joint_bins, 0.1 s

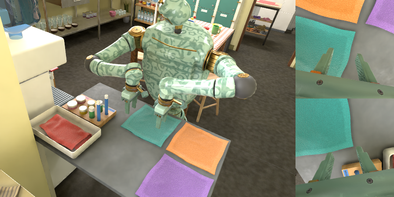R joints 81 23 -72 115 124 -134 47, 424 -58 129, 1 1 -100, 100 0 1, 50. L joints 117 33 -112 121 -112 85 -29, 423 117 128, 1 0 -100, 100 1 1, 49. Torso joints 230. Base. Camera 1160 386 816, -73 -35 -58, -50 86 11

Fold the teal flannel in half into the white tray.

125 130 122 139 122 132 137 115 124 128 126 139 120 127 141 114 128 128 128 128
